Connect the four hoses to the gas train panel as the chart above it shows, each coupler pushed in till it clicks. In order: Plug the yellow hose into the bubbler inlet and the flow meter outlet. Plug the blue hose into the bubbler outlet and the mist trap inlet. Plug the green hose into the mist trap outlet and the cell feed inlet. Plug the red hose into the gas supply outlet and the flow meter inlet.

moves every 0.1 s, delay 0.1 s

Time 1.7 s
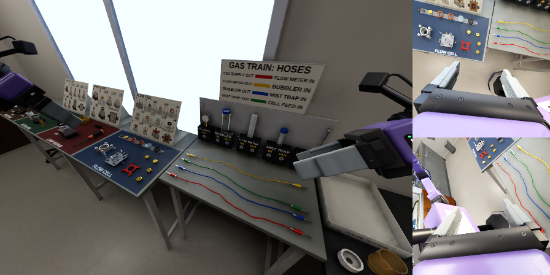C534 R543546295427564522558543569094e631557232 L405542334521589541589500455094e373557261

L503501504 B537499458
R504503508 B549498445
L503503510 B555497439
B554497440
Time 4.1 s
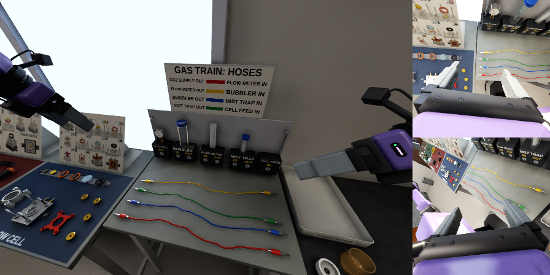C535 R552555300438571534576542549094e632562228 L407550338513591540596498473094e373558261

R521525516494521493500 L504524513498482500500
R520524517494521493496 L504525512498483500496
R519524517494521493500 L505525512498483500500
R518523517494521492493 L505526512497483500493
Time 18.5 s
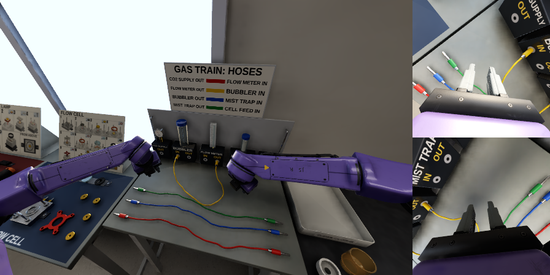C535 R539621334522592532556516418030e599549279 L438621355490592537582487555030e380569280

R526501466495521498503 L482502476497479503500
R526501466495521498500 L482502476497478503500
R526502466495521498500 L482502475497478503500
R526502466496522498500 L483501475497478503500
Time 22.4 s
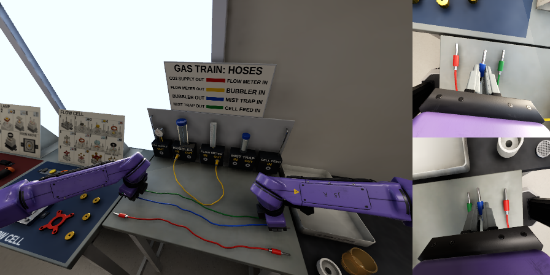C535 R561628305535594501492504400012e613551269 L425628334468593515533497594013e376571275

R490482523506479500500 L519482517505521497500
R487491528506479500500 L523491521505521497500
R487495530507479501500 L525496522506521497500
R486496530507479502500 L526497522506521496500
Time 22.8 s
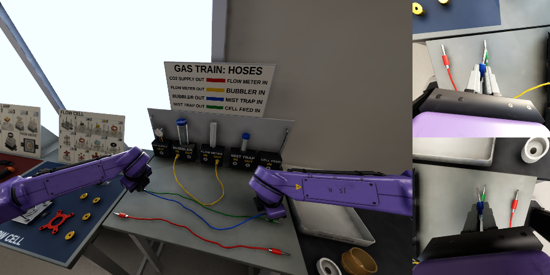C535 R556623314533593517519511402012e610548269 L433623340476593528556490582012e377569276

R486497530506479502500 L527497521505521495500
R485497530506479503500 L527497521505521495500
R484497530506479503500 L527497521505521494500
R484497530506479504500 L527498521504521494500
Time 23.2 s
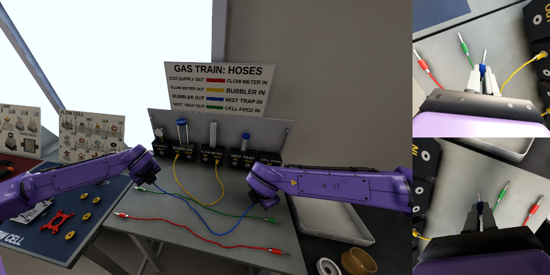C535 R551622325524592531544519412012e610549270 L442622348491592538575481564012e379569279

R484497529506479504500 L527497520504521494500
R485497529506479504500 L527497520504521494500
R484497529506479504500 L527497520503521494500
R484497529505479505500 L527497520503521493500
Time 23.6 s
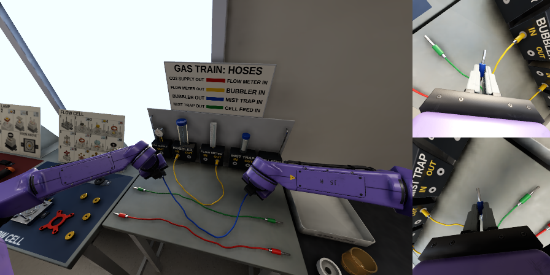C535 R545620336510590542565526428012e610552272 L453621356508590542588474541012e381570282

R484497528505479505500 L527497519502521493500
R484497528505479506500 L527497519502521493500
R483497527504479506500 L527496519502521493500
R484498527504480506500 L527497518502521493500
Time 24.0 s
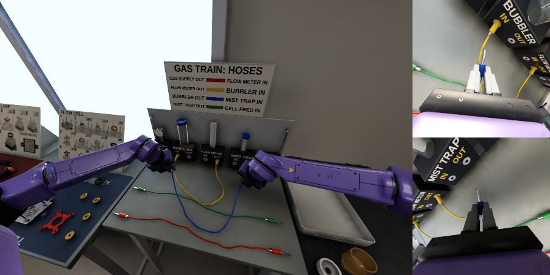C535 R539619347492588547579534450012e611556273 L463619363526588539593466515012e384570287

R484499527503479506500 L526499518501521493500e512510515
R487504526503479507500 L523505518501521493500e513511515
R490510525503480507500 L519512519500520493500e514513515
R496519522502484506500 L514519518500516495500
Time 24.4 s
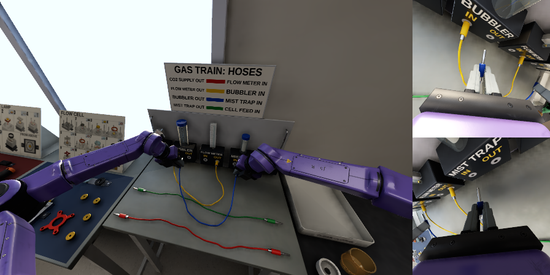C535 R534621356473585546587542473012e611562276 L471621369543585531590458490012e389574292

R499521519502489504500 L509521517500510496500
R501517512 L504516511500505498500
hold
hold
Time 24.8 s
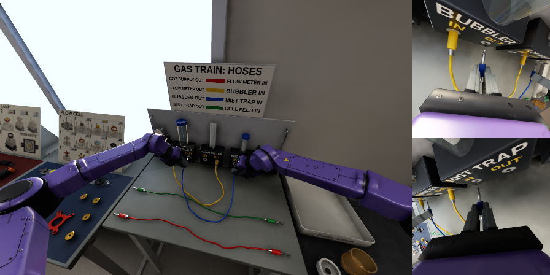C535 R533627361466583544587545482012e610567277 L474627374548584526587455482012e393577295

L500500499
hold
hold
hold
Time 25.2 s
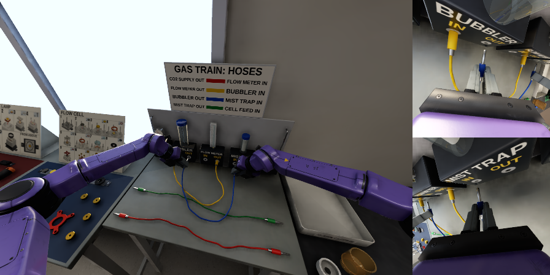C535 R533627361466583544587545482012e610567278 L474627374548584526588455482012e393578296

R501501504499500500500 L501500505
R501502509 L502500510500500499500
R502502514 L503501514
R503501515 L503501515
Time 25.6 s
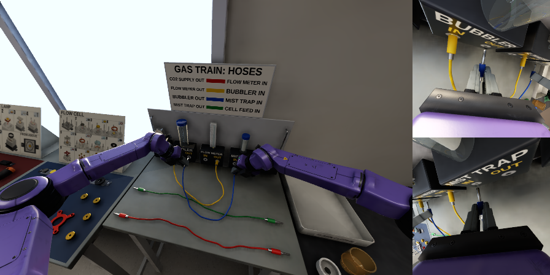C535 R534628364466584543588545482012e608568279 L474627377549583526587454482012e395578297

R503499515 L503500514501500500500
R504499515 L502499514
R504499515501501500500 L502499514
R505499515502501500500 L502499516502499500500
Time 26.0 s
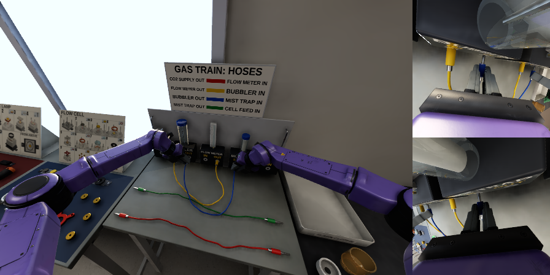C534 R535628369466584543587545482012e606569282 L475627382549583525587455481012e399578301

R505499515503500500500 L503499516503499499500
R505499515 L502499515
R505499517 L503499517
R506499518 L503499517
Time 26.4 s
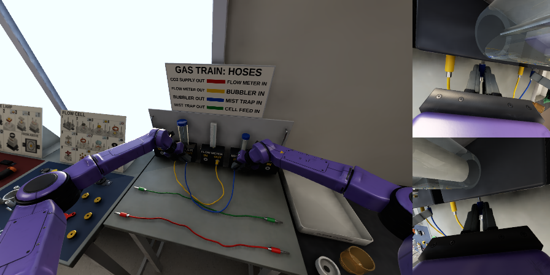C534 R536628372465584543588545483012e605570284 L476628385549583526587454481012e402579303

R505499515 L503499514
R505499512 L502499514
R504499513
R504499512 L502499513
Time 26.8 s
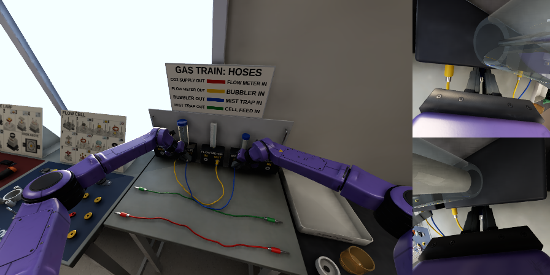C534 R536628374466584543588545482012e604570285 L477628387549584525587454481012e404579305

R502499506502502500500 L501499507503499500500
R501500501501502500500 L500499502502499500500
R501500500 L500499501
R501500500 L500499501
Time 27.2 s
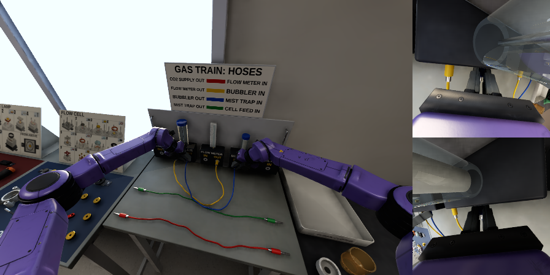C535 R536628372466584543587545482012e605569282 L476627385549584525587455482012e402578302

hold
R501499500500500500500
hold
hold
